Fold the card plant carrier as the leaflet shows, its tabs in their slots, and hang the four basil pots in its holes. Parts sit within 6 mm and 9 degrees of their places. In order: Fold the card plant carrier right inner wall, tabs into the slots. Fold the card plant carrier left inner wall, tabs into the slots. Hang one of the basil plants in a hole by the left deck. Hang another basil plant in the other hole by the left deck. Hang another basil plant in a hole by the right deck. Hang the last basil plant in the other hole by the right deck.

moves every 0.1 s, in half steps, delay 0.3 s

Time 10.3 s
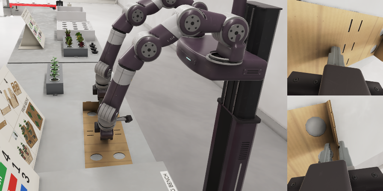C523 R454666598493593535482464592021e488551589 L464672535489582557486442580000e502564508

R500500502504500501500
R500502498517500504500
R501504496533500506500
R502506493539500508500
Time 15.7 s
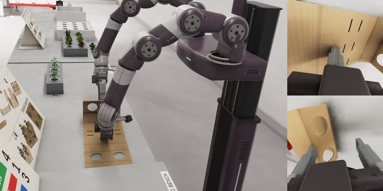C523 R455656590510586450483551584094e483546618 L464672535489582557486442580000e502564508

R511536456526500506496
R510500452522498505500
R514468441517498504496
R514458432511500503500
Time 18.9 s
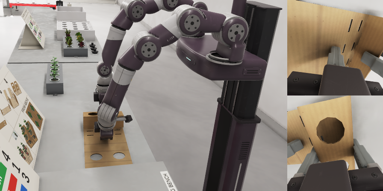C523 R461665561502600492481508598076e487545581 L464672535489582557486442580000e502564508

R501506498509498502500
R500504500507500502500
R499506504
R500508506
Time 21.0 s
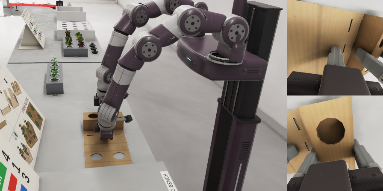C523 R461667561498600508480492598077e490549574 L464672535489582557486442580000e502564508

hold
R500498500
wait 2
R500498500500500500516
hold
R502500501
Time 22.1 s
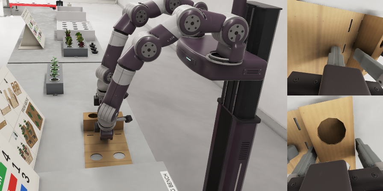C523 R461667561498600508480492598093e490549574 L464672535489582557486442580000e502564508

R493498562 L517468421474502494517
R490500565 L517484421469502493500
R493490545 L515494420465500492500
R499470511 L515496422465500492500
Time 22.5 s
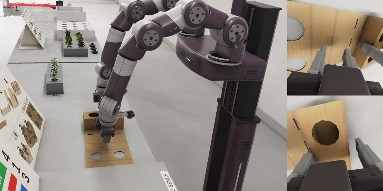C523 R460666566500600500480500598093e487546579 L467663522490586549485450585045e502553502

R502446491496500501500 L516494419465500492500
R504428493489500499500 L517494421466500494500
R503436497478500495500 L514494441472500495500
R503466497469500491460 L508496473
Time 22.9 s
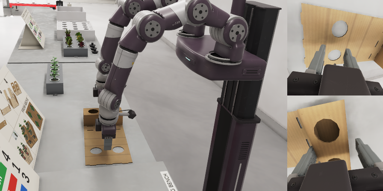C523 R458662573500600499480501598093e485543585 L470662506495596528483471594044e502545499

R503488495465500491460
R502494493463500491460
R502494491461500493460
R502492491461500493460
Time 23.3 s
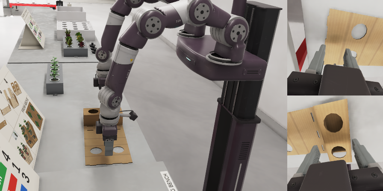C523 R459652572503599486480514597078e486532590 L472661496497599514482485597044e502542497

R502490491461500493480
R504490491461500493500
R503492495470502495500
hold
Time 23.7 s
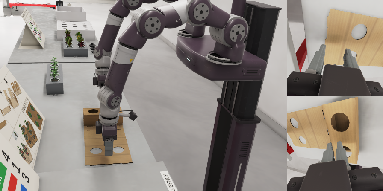C523 R459651570509590458482543589000e485536600 L472661496498599514482486597044e502542498

R500498500496500499500
hold
hold
hold
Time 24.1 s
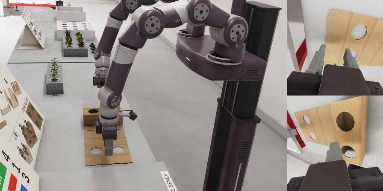C523 R459650569511582444484557580000e484540606 L472661496498599514482486597044e502542498

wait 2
R504498501 L502498501
hold
R502498501
L502498501
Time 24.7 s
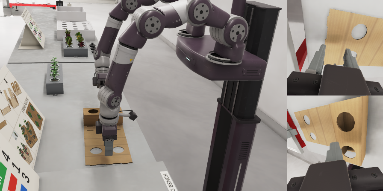C523 R459650569511582444484557580000e484541606 L472661496498599514482486597044e502542498

hold
R502504500 L502506500
R501524498 L505534495
R501542498500498500500 L510558489500498502500
R501540498 L508552492
R502526500500500500500 L503530497
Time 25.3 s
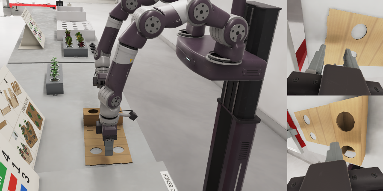C523 R459650569511582444484557580000e484541606 L472661496498599514482486597044e502542498

R502518500 L502516501
R502514500 L503510503
R503510497 L500504508
L500504515
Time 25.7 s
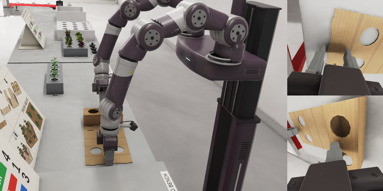C523 R459657568512582444483557580000e483548606 L473671494497599514481486597044e502552496

L498502517
L498498515
L497486513
L498472515
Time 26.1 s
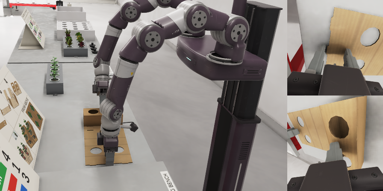C523 R459659568512582444483558580000e483550605 L473673495497599513481486597045e502553497

L497462521
R505508495 L497464528
L496472532
L499484527
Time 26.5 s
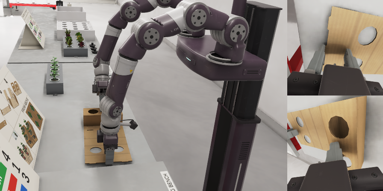C523 R459659568512582444483557580000e483550606 L473671496497599513481487597047e501550498

R505508495 L504504499
R504508499 L507520469
L507532461
L506536474
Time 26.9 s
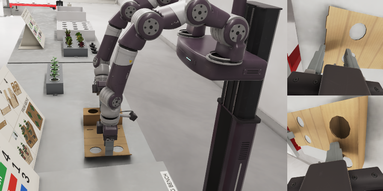C523 R459659568512582444483557580000e483550605 L472664501497599512481487597044e501544502

L505530488
L503518495
L500508498
hold
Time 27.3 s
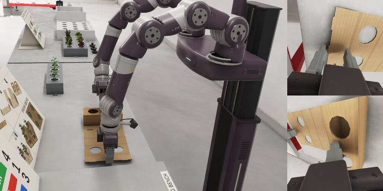C523 R459659568512582444483558580000e483550606 L473670495497599514481486597044e502551497

hold
L499498511
R504510499 L495490522
L495476530
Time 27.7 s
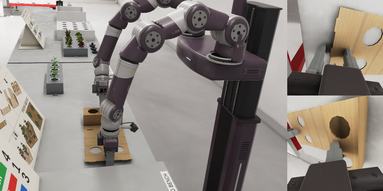C523 R459659568512582443483558580000e483550606 L473673494497599514481486597044e502553496

L494462533498500500500
L495464538491500496500
L495474545484500494500
L495490547475502492500
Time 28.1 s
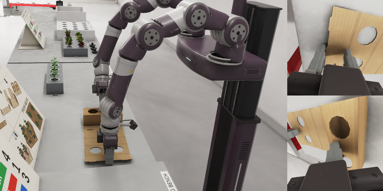C523 R459659568512582443483558580000e483550606 L472672497497599514481486597045e501551499

L496500540469502493486
L496506532465500492500
L498504523463500493486
L500502508461500493500
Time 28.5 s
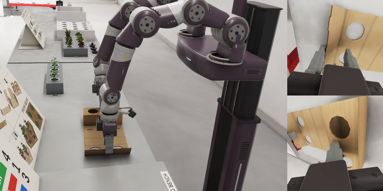C523 R459659568512582444483557580000e483550606 L471664504500600501481499598046e498544509

L501500498461502493500
L501498496474500496500
L500498498489500499500
hold
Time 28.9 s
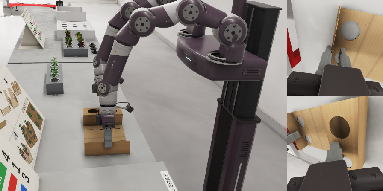C523 R459659569512582443483558580000e483550606 L470665509505597475482525595020e497547523

L500500500498500500480
hold
hold
hold
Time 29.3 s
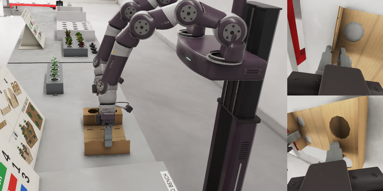C523 R459659569512582443483558580000e483550606 L470665508507593464482536591020e498550527

L502500500498502499500
L500502502484502496500
L500504506469502493500
L500506508461502492500
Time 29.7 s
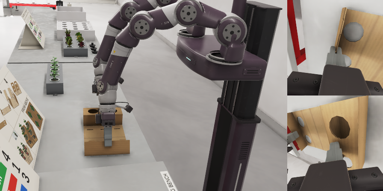C523 R459659568512582443483558580000e483550606 L470665508507593464482537591002e498550528

L501502510465502492500
L500474508487502497500
L501440510513502503500
L496420526522502505500
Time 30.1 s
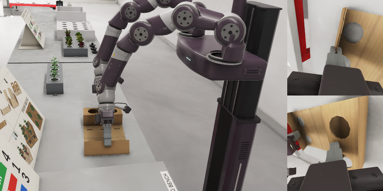C523 R459659568512581443483558580000e483550606 L470666510511582444484557581002e498558535

L494418543519500503500
L491438554515500502500
L489456554513500501500
L489476546508502500500
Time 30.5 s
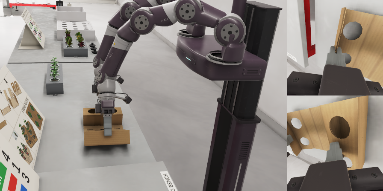C523 R459659568512582444483558580000e483550606 L470654513509586449483552584002e499548536

L492482539
L493468531504502501500
L495450528506502500500
L495448528506502500500
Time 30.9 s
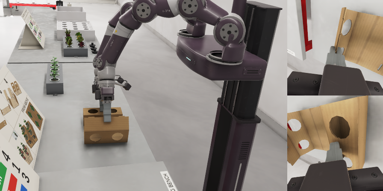C523 R459659568512582443483558580000e483550606 L468646523508589455483546587002e500538540

L494456533504500501500
L493468537
L495478528502502500500
L503498487506502500500
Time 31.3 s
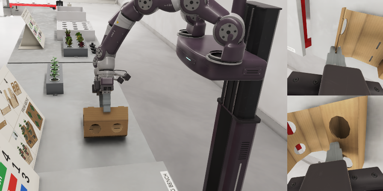C523 R459659569512582443483558580000e483550606 L467637529508590458482543589002e502531542

L513520439513502501522
L519542413519500503500
L517546415524500504517
L510502450528500505500
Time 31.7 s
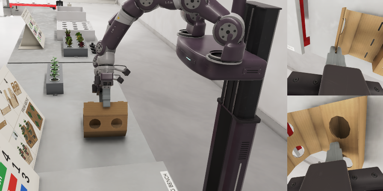C523 R459659569512581443483558580000e483550606 L466635533507591460482541589002e503528544

L504454483533500508500
L507444471535500508500
L513464439534500506526
L514492418534500506500
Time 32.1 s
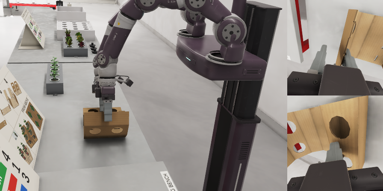C523 R459659569512582444483558580000e483550606 L469639517504597478482522596040e501526529

L514512418534500506528
L514534432533500506500
L511552454533500506500
L507566480533500506500
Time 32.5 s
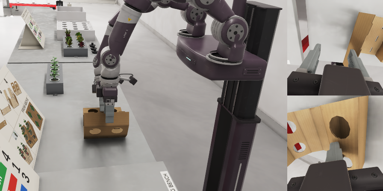C523 R459659569512582443483558580000e483550606 L471634505499600503481497598080e505516512

L503568495531500507500
L500544502520500505500
L500516502507500504500
hold
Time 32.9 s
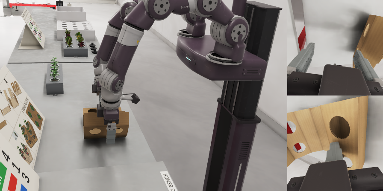C523 R459659569512582444483558580000e483550606 L473643497496597524481476595094e506527495

hold
L494520534511500501500
L488538567524500504500
L487528586530500505500
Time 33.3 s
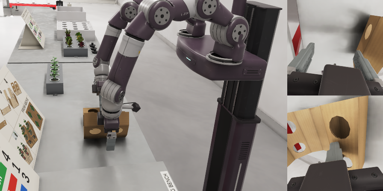C523 R459659569512582444483558580000e483550606 L473649497493594532482467593094e506534491

L486504588528500505500
L484494591520500505500
L485502593
L486526584496502499500e477516562
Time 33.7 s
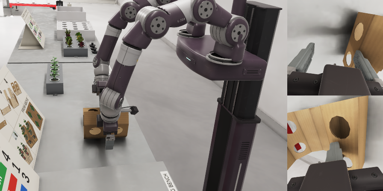C523 R459659569512582444483557580000e483550606 L470654510491588546483453587094e505541494

L489548571487502497500e473528563
L495556551483500498500
L497544536483500496496
L493512545478500495500
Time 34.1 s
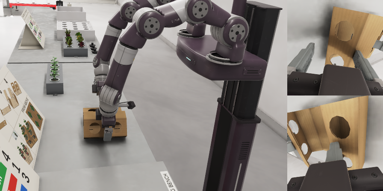C523 R459659569512582444483558580000e483550606 L467655526490586550484449584094e502544504

L489478561477500498500
L488462565483500498500
L490470558491500498497
L498506517491502498500
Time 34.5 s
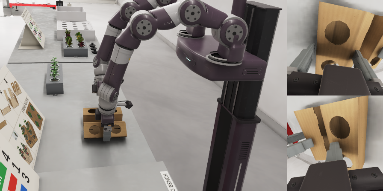C523 R459659569512582444483558580000e483550606 L465663537493593537482463591091e498548516

L505536478491502498500
L507534471494500500500
L504514484
hold
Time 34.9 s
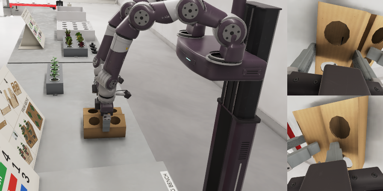C523 R459659569512582443483558580000e483550606 L464660545494596528482472594088e497542527

hold
hold
L501500498500500498496
hold
L502500500500500500496
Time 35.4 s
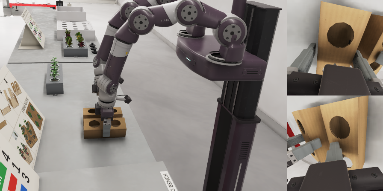C523 R459659569512582443483558580000e483550606 L464664542494596526482473595088e497546525

hold
L500500498500502500496
hold
L500498500500500500496
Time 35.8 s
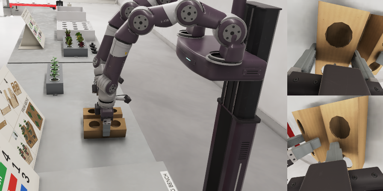C523 R459659569512582443483558580000e483550606 L464664542495596526482474595081e496546525

hold
L500498508494500500496
L497498519485500498500
L496498524483500498500
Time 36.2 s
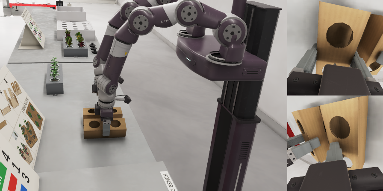C523 R459659569512582443483558580000e483550606 L464664542495596526482473595075e496546525

hold
hold
L499498504
hold
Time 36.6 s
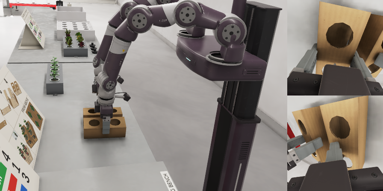C523 R459659569512582443483558580000e483550606 L464664544497598518481481596074e496545530

L500500508493502498500
L498500517480502495500
L499502519474502496500
L498504515481502497500
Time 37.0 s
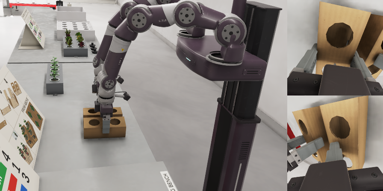C523 R459659569512582444483558580000e483550606 L464664545497599517481483597074e496545531

L498500509487502499500
L500496502489502499500
L500496500492502500500
L501500496496502501500
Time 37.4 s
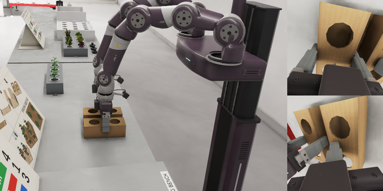C523 R459659569512582444483557580000e483550606 L463665546500600501480499598075e496547539

L501502496496502501500
L500498494494500500500
L502500493492500500500
L502504491
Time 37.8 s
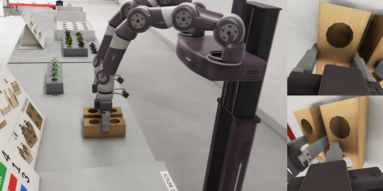C523 R459659569512582444483558580000e483550606 L463665546501600498481502598075e496547540

L502506491
L504506491498500499500
L502510491
L502514493494500500500
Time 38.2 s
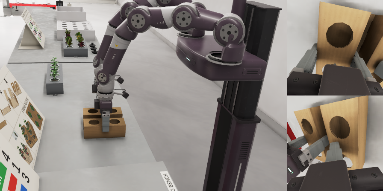C523 R459659569511582443483558580000e483550606 L463665546500600496481503598075e496547540

L503514497
L501512498498500499500
L502508500
hold
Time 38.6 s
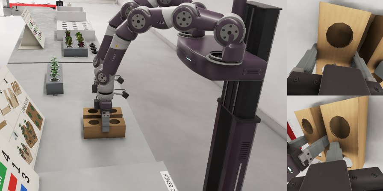C523 R459659569511581443483558580000e483550606 L463665546500600497481503598075e496548540

hold
L500500500500500500500
hold
hold
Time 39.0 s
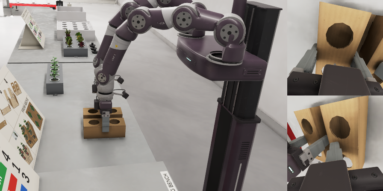C523 R459659569511582443483558580000e483550606 L463665546500600496481504598075e496548541

hold
L502498500
hold
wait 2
L502498500500500500512
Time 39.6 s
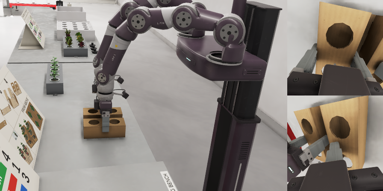C523 R459659569512582443483558580000e483550606 L463665546500600496481504598075e496548541

hold
hold
hold
R505502503 L500496500
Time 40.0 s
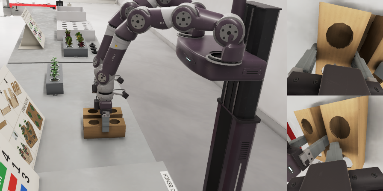C523 R459659569512582443483558580000e483550606 L463665546500600496481504598077e496548541

R500470525 L500480500504500501500
R492438550502500500540 L502458501511500501500
R480422565509500502540 L502434501516500504500
R473432571519500503540 L509422496516500504500
R464450567528500505534 L526426479
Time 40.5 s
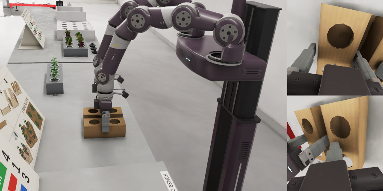C523 R459657570512582444483558580000e483548607 L463664546500600497481503598087e496546540

R454466563534500506500 L545438459504500499500
R451478560537500507500 L566462442
R451480560539500507500 L577480431500500498500
R454480561539500508500 L584490427498500499500
